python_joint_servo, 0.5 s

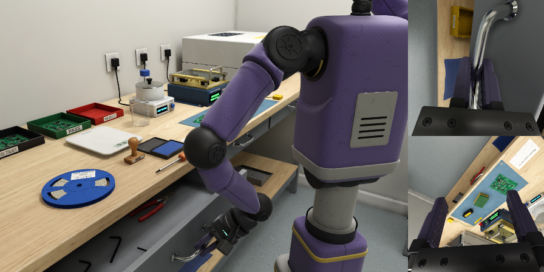R joints 151 -17 -146 29 -6 115 -145, 325 33 627, 1 0 -100, 0 100 0, 68. L joints -26 50 -59 100 -26 -87 46, 29 324 49, 18 69 -70, 53 53 66, 12. Torso joints 472. Camera -594 454 603, 91 -19 -38, -21 -98 1
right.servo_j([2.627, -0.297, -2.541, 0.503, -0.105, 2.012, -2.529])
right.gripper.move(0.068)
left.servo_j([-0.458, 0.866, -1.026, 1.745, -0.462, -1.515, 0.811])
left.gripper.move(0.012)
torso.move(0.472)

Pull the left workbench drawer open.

right.servo_j([2.627, -0.301, -2.540, 0.499, -0.103, 2.015, -2.526])
left.servo_j([-0.459, 0.864, -1.022, 1.750, -0.457, -1.517, 0.812])
left.gripper.move(0.038)
